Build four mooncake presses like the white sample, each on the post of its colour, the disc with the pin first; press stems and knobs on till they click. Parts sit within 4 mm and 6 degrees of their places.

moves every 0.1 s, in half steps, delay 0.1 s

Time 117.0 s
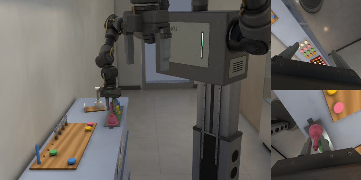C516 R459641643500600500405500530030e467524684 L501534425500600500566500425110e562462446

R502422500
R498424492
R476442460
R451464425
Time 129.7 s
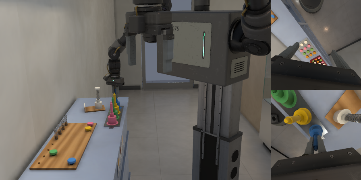C516 R461641706499600501411499546013e499524695 L502535424500600500566501425110e562462445

R498496500
R500488498
R501486498
R501490498
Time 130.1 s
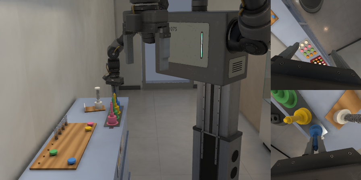C516 R461640706501600500411500546013e499522695 L501534426500600500566500425110e562462446

hold
hold
hold
hold
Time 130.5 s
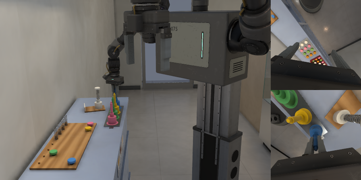C516 R461639706500600500411500546013e499521695 L501534425500600500566500425110e562462446

hold
hold
R501504498
R500510500500500500517
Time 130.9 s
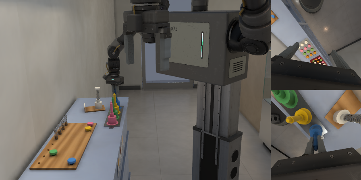C516 R461639706500600500411500546013e499521695 L501534425500600500566500425110e562462446

hold
hold
hold
R501500498
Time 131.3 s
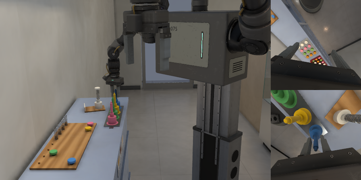C516 R461640706500600500411500546030e499522695 L501534425500600500566500425110e562462446

hold
hold
hold
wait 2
R500470500
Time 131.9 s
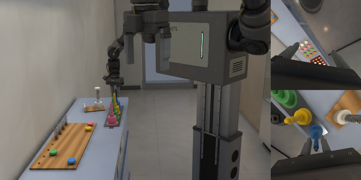C516 R461640706500600500411500546030e499522695 L501534425500600500566500425110e562462446

R500438500e523458501
R502424500
R497428495500500500506
R470444470
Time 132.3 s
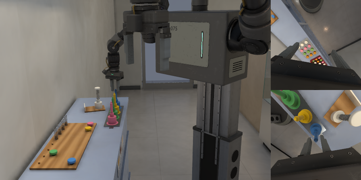C516 R461629706500600500411500546030e502515695 L501534425500600500566500425110e562462445

R440466440500498500500
R417496419498496500500e442512491
R412520414e427532489
R411530412500496500500e413538482
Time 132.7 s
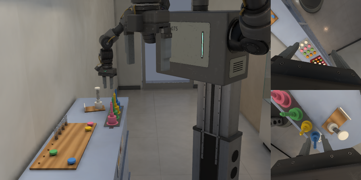C516 R448624693500600500410500544036e496511694 L501534425500600500566500425110e562462445

R413530410e410536476
R413528410500496500500e406540469
R413526412
R414526414500496500500
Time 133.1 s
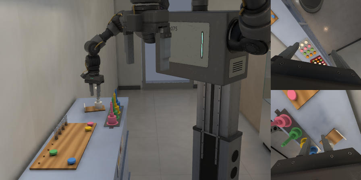C516 R430630675500600500409500542036e477519689 L501534425500600500566500425110e562462446

R413528412
R413530412500496502500
R416528413
R414528414500496500500
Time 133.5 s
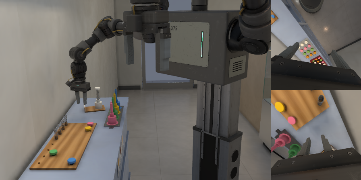C516 R412636657500600500408500540036e458526678 L501534425500600500566500425110e562462445

R416526415
R428522425500498502500
R445518443
R470510468500498502500
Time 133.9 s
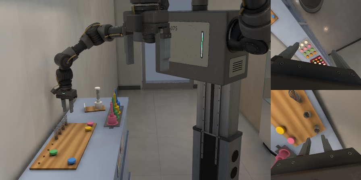C516 R396641640500600500408500539036e442534662 L501534425500600500566500425110e562462445

R491502490
R500498500
hold
hold
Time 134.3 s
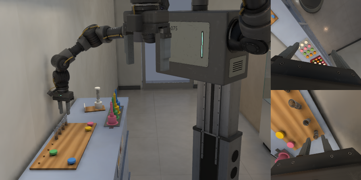C516 R393642638500600500407500538036e439536658 L501534425500600500566500425110e562462445

R500516500
R500532500
R500546502
R500548502
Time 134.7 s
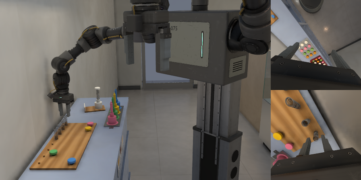C516 R393646638500600500407500538036e438537656 L501534425500600500566500425110e562462445

R502540501
R502524500
R500510500
R500502500
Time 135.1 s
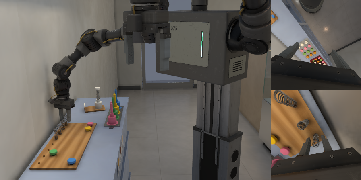C516 R393653638500600500407500538036e437542653 L501534425500600500566500425110e562462445

hold
R500500500500500502481
R500500500
R500500500500500500500
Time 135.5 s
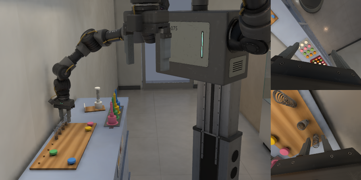C516 R393654638499600500407499538036e437542653 L501534425500600500566500425110e562462445

hold
hold
hold
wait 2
R502456500500500500494
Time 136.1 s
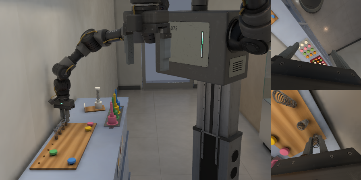C516 R393654638499600500407499538019e437542653 L501534425500600500566500425110e562462445

R507418504
R533418533500502500500
R562444561500502498500
R582462583500502498500
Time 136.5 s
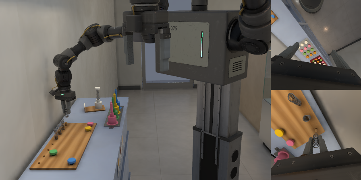C516 R397641642499600500408499539019e441535660 L501534425500600500566500425110e562462445

R585470589500504498500e580462577
R587470590e588466576 Le499504502
R589470588500504498500e590468569
R588470586e595464564
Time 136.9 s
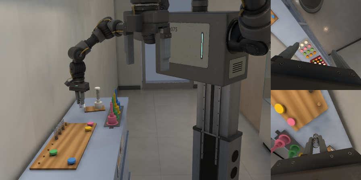C516 R415634660500600500409500541019e457527677 L501534426500600500566500425110e562463446

R591470587500504500500e597464555
R589468588
R589470588500504500500
R587470588e589464528
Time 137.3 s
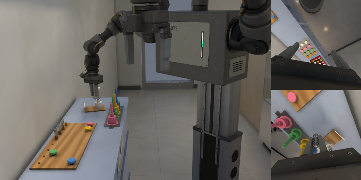C516 R433628678500600500410500543019e477520689 L501534425500600500566500425110e562462445

R585470589500502500500e592464523
R587470588500504500500e591464517
R586470586e581470511
R575478574500502498500
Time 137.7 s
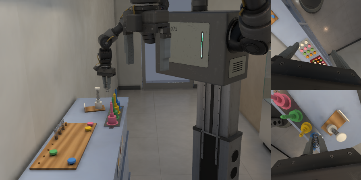C516 R451621697499600500411500545019e496512694 L501534425500600500566500425110e562462445

R559488556500502498500
R533500533
R509510512
R498510500
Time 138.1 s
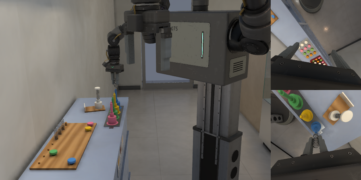C516 R462620707500600500411500546019e506508694 L501534425500600500566500425110e562462445

hold
hold
hold
R502506500
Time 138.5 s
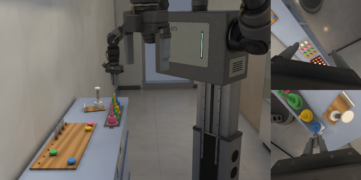C516 R461621707500600500411500546019e505509695 L501534425500600500566500425110e562462445

R500514500
R498522500
R498524500
R500518500
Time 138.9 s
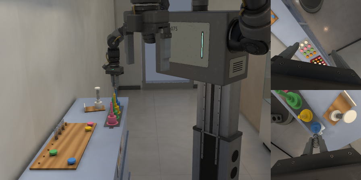C516 R461624707500600500411500546019e505511695 L501534425500600500566500425110e562462445

hold
hold
hold
hold
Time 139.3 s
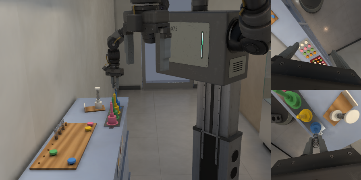C516 R461625707500600500411500546019e504512695 L501534425500600500566500425110e562462445

R500522500
R500544500e493536504
R498556499e491548504
R500554500
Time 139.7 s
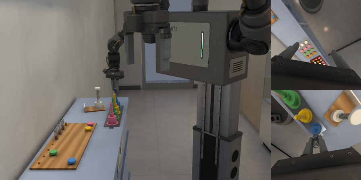C516 R461631707500600500411500546019e503516695 L501534425500600500566500425110e562462445

R500542500
R502526500
R501510498
hold
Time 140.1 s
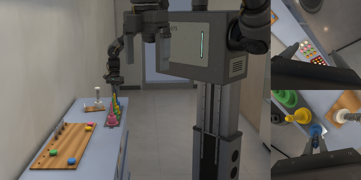C516 R461639707500600500411500546019e501522696 L501534425500600500566500425110e562462445

R500500500
hold
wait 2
R500500500500500500517
hold
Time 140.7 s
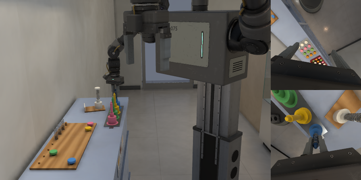C516 R461639707500600500411500546019e501523696 L501534425500600500566500425110e562462445

hold
hold
hold
hold
R500472500
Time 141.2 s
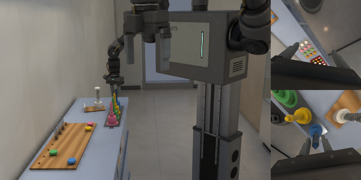C516 R461639707500600500411500546036e501523696 L501534425500600500566500425110e562462445

R500444500
R502428500
R498432492e520456497
R470448462
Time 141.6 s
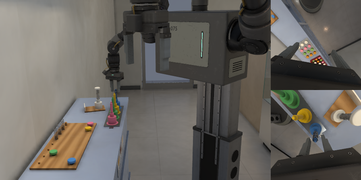C516 R461630707500600500411500546036e503515695 L501534425500600500566500425110e562462445

R439470426500498500500
R417500403500496500500e436508491
R408520392500496500500e421530488
R408528390e405540480
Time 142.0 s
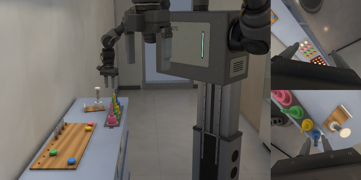C516 R451623694500600500411500545036e497512694 L501534425500600500566500425110e562462445

R410528390500496500500e398538471
R413528393e397538463
R412528391500496500500e397540457
R410526390
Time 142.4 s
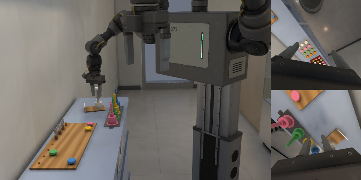C516 R432629672500600500409500543036e476520688 L501534425500600500566500425110e562463446

R412528391500496500500
R410528392
R413528393
R415526393500496500500
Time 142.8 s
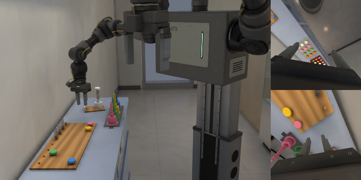C516 R413635649500600500409500540036e454528675 L501534425500600500566500425110e562462445

R416526397
R427522409500496502500
R444518429501498504500e452518429
R470508460
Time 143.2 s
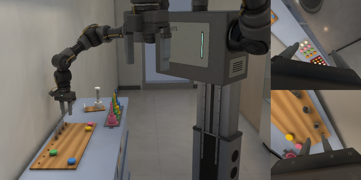C516 R396641628501600500408501538036e438536656 L501534425500600500566500425110e562462445

hold
hold
hold
hold
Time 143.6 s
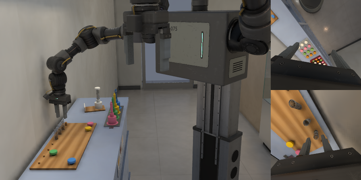C516 R392642623499600500408499538036e434537651 L501534425500600500566500425110e562462445

R498516500
R500534500
R500546502
R500548502
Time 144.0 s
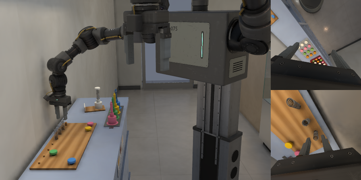C516 R392645623499600500408499538036e434538650 L501534425500600500566500425110e562462445

R500538500
R500524500
R500510500
hold
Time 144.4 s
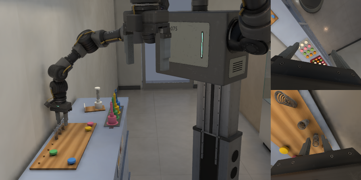C516 R392653623499600500408499538036e433542646 L501534425500600500566500425110e562462445

hold
R502500500500500500481
hold
R500500500
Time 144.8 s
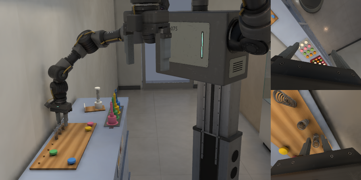C516 R392653623499600500408499538026e433543646 L501534425500600500566500425110e562462445

hold
hold
hold
R500456500500500500494
R507416504
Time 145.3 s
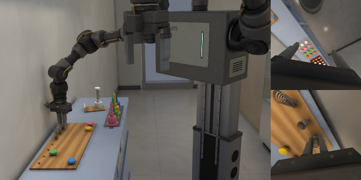C516 R392653623500600500408499538019e433543646 L501534425500600500566500425110e562462445

R537416534
R572442567500500498500
R595460586
R602464593
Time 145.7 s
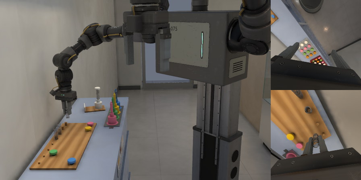C516 R401638631499600500408499538019e440534659 L501534425500600500566500425110e562462445

R603466595
R602464593e603464588
R602464591e614470580
R604466590
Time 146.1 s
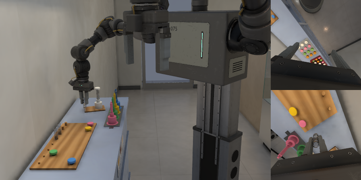C516 R422631651500600500408500538019e460526679 L501534425500600500566500425110e562462445

R602466593
R603464595e620456545
R600464593e626458538
R600468589e621460526
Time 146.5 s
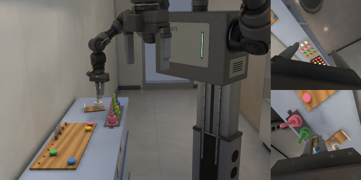C516 R444623670500600500408500538019e484518691 L501534425500600500566500425110e562462445

R587474578e598466514
R568484560e576474507
R537500534
R511510512
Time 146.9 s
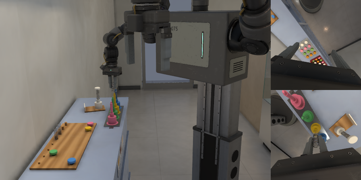C516 R460619685500600500408500538019e506511695 L501534425500600500566500425110e562462445

R498510500
hold
hold
hold
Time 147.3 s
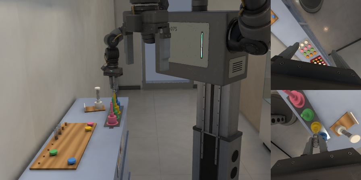C516 R460621685500600500408500538019e507512695 L500534425500600500566500425110e562462445

R500506500
R498514500
R498522499
R500524500
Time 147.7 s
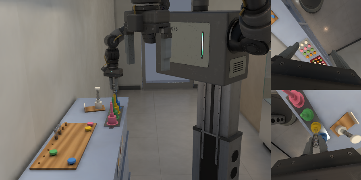C516 R460622685500600500408500538019e506512695 L501534425500600500566500425110e562462445

R500518500
hold
hold
hold
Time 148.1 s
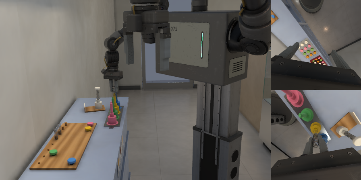C516 R460625685500600500408500538019e505515695 L501534425500600500566500425110e562462445

hold
R500522500
R500544500
R500556500e484538502
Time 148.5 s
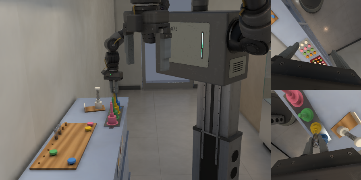C516 R460628685500600500408500538019e504515695 L501534425500600500566500425110e562462445

R500554500e486538501
R500542498e490534500
R500526500
hold
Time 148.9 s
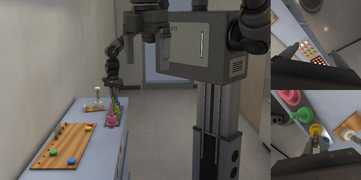C516 R460638685500600500408500538019e501523696 L501534425500600500566500425110e562462445

R502502500
hold
hold
hold
R500500500500500500517
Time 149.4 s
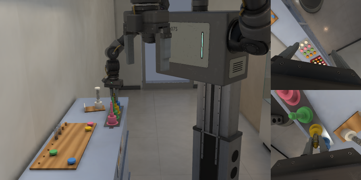C516 R460639685500600500408500538019e501524696 L501534425500600500566500425110e562462445

hold
hold
hold
hold
hold
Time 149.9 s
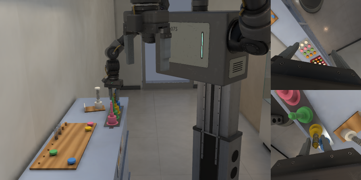C516 R460639685500600500408500538036e501524696 L501534425500600500566500425110e562463445

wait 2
R500472500
R500444500
R502430500
R497434495e516462498
R469450464e487480497
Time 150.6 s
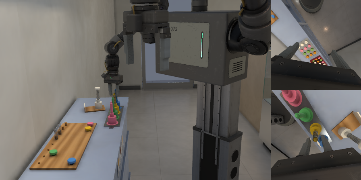C516 R460630685500600500408500538036e503517696 L501534425500600500566500425110e562462445

R439470432e442496491
R419498410e406518484
R408518401e387530476
R408528399e381542465
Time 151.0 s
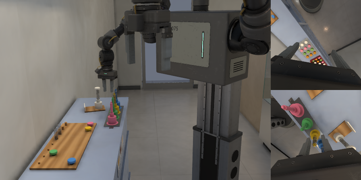C516 R450623674500600500408500538036e494516694 L501534425500600500566500425110e562462445

R412528400e380542455
R412528400
R413526402
R412528400
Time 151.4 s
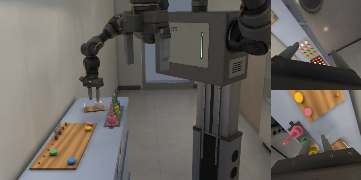C516 R431629653500600500408500538036e469524685 L501534425500600500566500425110e562463446

R412528400
R410528400
R410526400
R412526400e418528398
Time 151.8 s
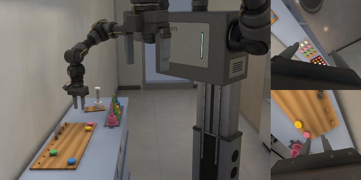C516 R413635632500600500408500538036e448531669 L501534425500600500566500425110e562463446

R415526403e427524394
R426522415
R443518435501500504500
R469510464
